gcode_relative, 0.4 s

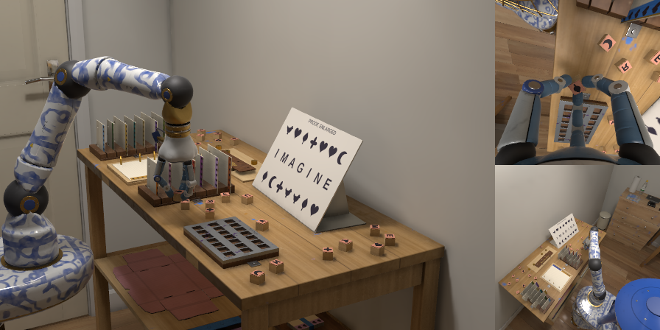R 362 -303 76, 3 8 -100, 95 -31 0, 20, tips 0 -19 146, 14 8 145, -17 10 146. Base. Camera -281 -1834 679, 45 84 -31, 88 -48 0

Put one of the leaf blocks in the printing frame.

G91 G1 X0.9 Y-95.7 Z-8.1 A-0.8 B1.1 C34.6 S5.6
M100 (thumb) 0.0 1.3 -0.7
